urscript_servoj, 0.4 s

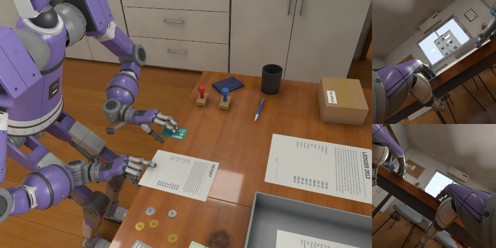R joints 43 49 -88 111 -89 -72 119, 374 -96 711, 80 20 -56, 54 13 83, 71, tips 15 -12 123, 15 105 124, 6 43 74, -10 40 66. L joints 42 41 -84 120 -72 -82 99, 380 83 726, 73 -1 -68, -68 0 -73, 76, tips 16 -4 126, 24 -94 125, 6 -95 125, -10 -41 63. Torso joints 346. Camera 751 -635 1465, -29 70 -65, 95 32 -7
servoj([0.7459, 0.8477, -1.5277, 1.9452, -1.5535, -1.2544, 2.0774]) # right
rq_move(65) # right
set_thumb([0.015, -0.012, 0.123]) # right
set_index([0.015, 0.105, 0.124]) # right
set_middle([0.006, 0.043, 0.074]) # right
set_ring([-0.010, 0.040, 0.066]) # right
servoj([0.7305, 0.7125, -1.4679, 2.0942, -1.2491, -1.4321, 1.7325]) # left
rq_move(54) # left
set_thumb([0.016, -0.004, 0.126]) # left
set_index([0.024, -0.094, 0.125]) # left
set_middle([0.006, -0.095, 0.125]) # left
set_ring([-0.010, -0.041, 0.063]) # left
set_torso([0.346])

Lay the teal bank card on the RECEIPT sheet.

servoj([0.7470, 0.8604, -1.5216, 1.9763, -1.5317, -1.2433, 2.0546]) # right
rq_move(111) # right
set_index([0.015, 0.091, 0.127]) # right
servoj([0.7308, 0.7126, -1.4675, 2.0935, -1.2427, -1.4307, 1.7303]) # left
rq_move(61) # left
set_thumb([0.015, -0.004, 0.126]) # left
set_index([0.023, -0.090, 0.126]) # left
set_middle([0.006, -0.094, 0.125]) # left
